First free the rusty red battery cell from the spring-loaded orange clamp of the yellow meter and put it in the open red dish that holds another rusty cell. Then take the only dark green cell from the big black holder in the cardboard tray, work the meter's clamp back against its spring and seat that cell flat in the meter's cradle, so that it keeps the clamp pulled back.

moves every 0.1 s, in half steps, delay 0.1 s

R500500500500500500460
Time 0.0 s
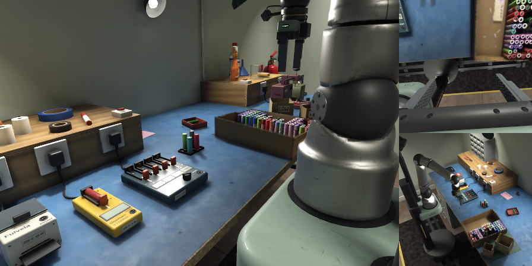C519 R564523441500600500562500578110e557433357

R489504495500500500460
R472508488500500500460
R450514479500500500460
R431522469
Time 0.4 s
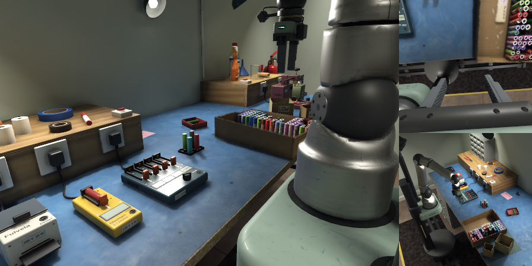C519 R560525439500600500562500578070e557433356

R415528463
R412528462
R412528462
R410528461
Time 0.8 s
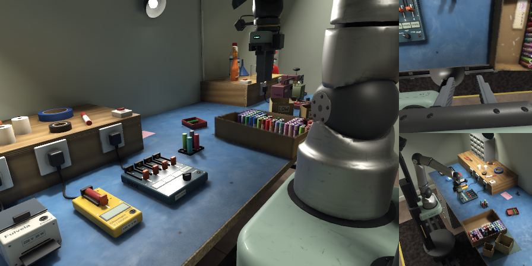C519 R544530432500600500562500578040e556433351

R410528461
R410528461
R410528461
R409528462
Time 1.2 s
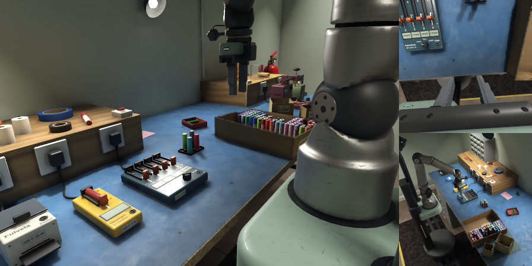C519 R521537422500600500562500578040e554433351

R410528461
R410528461
R412528462
R412528462
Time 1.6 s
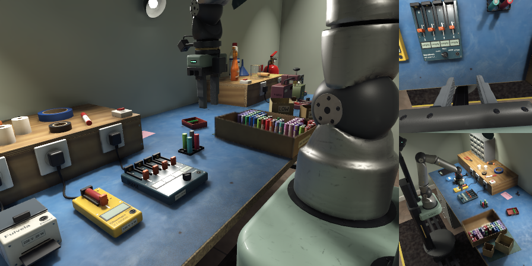C519 R501543413500600500562500578040e549433355

R410528461
R410528461
R412528462
R410528461
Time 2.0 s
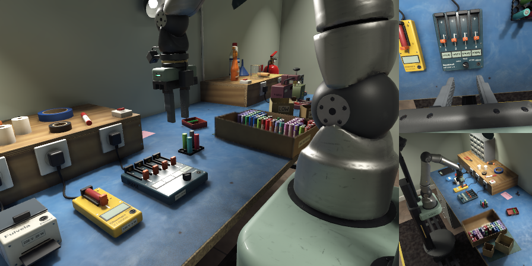C519 R481550405500600500562500578040e541435363

R410528461
R410528461
R410528461
R412530462e437532526
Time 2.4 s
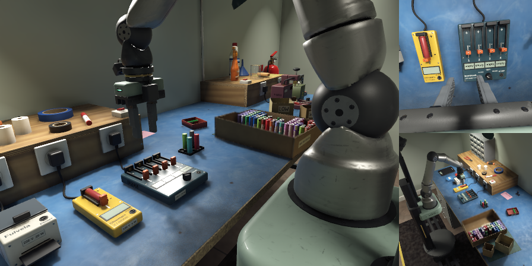C519 R461556396500600500562500578040e529440370

R412530462e436536524
R413532464
R421542466
R436556472
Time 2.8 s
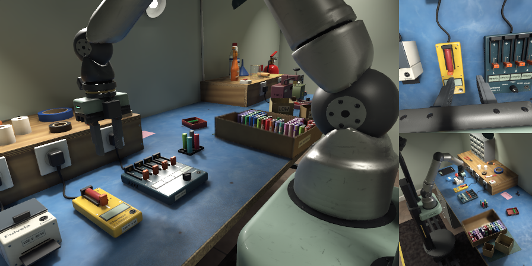C519 R441563387501600500562500578040e514448375

R458556481
R480544492
R495526497
R500510500
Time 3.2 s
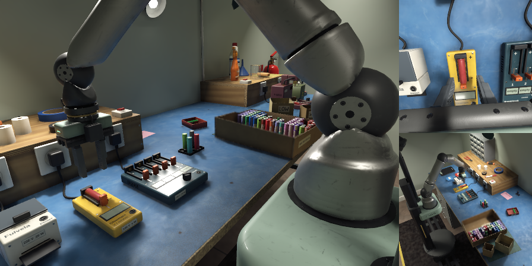C519 R433574384500600500562500578040e502456376

hold
hold
R500502500500498500494
R498514495
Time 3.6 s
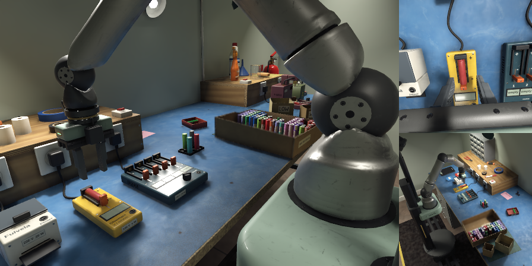C519 R433575384500600500562500578040e501457376

R497528492500500500496
R498540490
R497546492500500500494
R498542495
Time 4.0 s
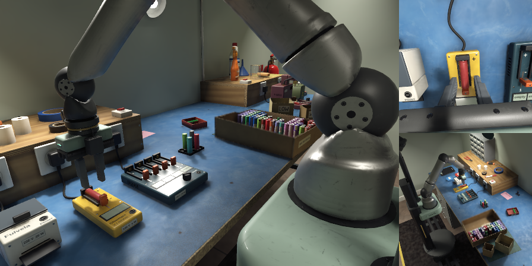C519 R433582382500600500562500579024e498459377

R499530497
R500522500
R499518502
R500510500
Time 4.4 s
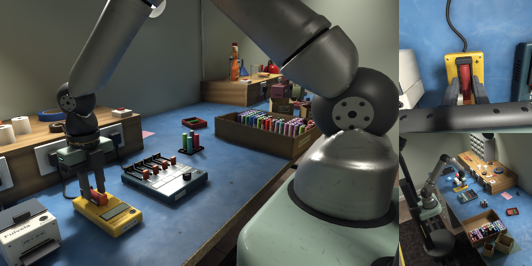C519 R433588381500600500562500579024e494463377

hold
hold
R500502500500500500476
hold
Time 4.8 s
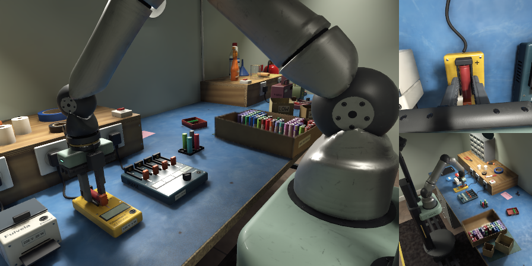C519 R433589381500600500562500579024e494464377

hold
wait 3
R501498498
R504494497
R505488496
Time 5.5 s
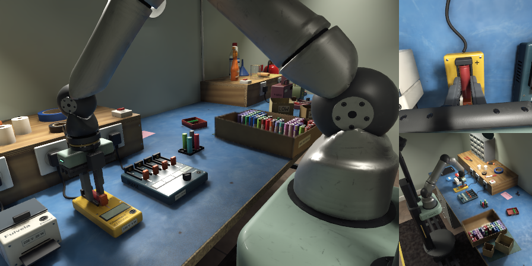C519 R433589381500600500562500579017e494464377

R504482497
R501470498
R501454503
R502434510500498500500
